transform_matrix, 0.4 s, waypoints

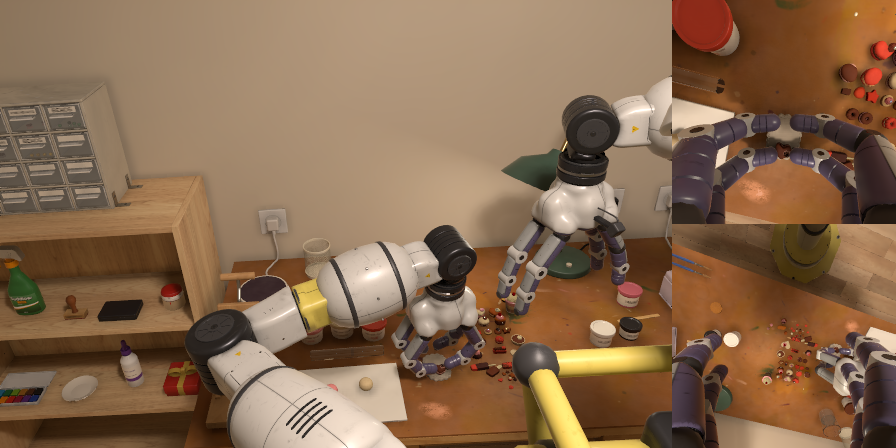R 571 0 269, 0 0 -100, -33 94 0, 202, tips 29 -117 235, 29 116 235, -29 116 235, -29 -116 235. L 630 241 16, 14 3 -99, 27 -96 0, 12, tips 30 20 209, 29 -18 208, -29 -22 211, -29 22 211. Camera -336 431 958, 87 2 -50, -1 -100 -6
right matrix: -0.944 -0.329 0.000 0.571 -0.329 0.944 0.000 0.000 0.000 0.000 -1.000 0.269; gripper: 0.202; thumb: 0.029 -0.117 0.235; index: 0.029 0.116 0.235; middle: -0.029 0.116 0.235; ring: -0.029 -0.116 0.235
left matrix: 0.953 0.270 0.136 0.630 0.268 -0.963 0.033 0.241 0.140 0.005 -0.990 0.016; gripper: 0.012; thumb: 0.030 0.020 0.209; index: 0.029 -0.018 0.208; middle: -0.029 -0.022 0.211; ring: -0.029 0.022 0.211

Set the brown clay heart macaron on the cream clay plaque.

left matrix: 0.953 0.270 0.137 0.630 0.268 -0.963 0.033 0.241 0.141 0.005 -0.990 0.015; gripper: 0.028; thumb: 0.030 0.026 0.210; index: 0.029 -0.027 0.210; middle: -0.029 -0.027 0.210; ring: -0.029 0.027 0.210
